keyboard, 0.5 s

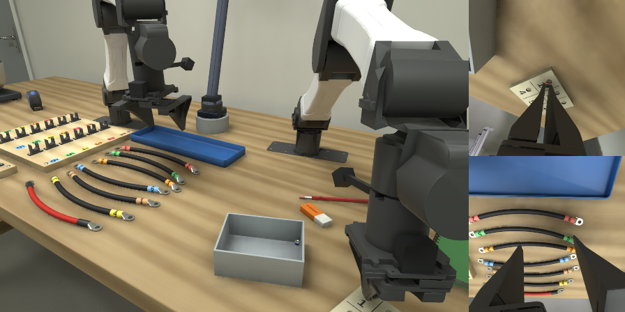R -150 238 685, 2 100 3, 94 -1 -33, 75. L 164 315 293, -1 98 -17, 100 0 -5, 7. Camera 344, 0 42 91, 100 0 0

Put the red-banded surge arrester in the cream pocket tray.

L> d2 f1 l1 x4
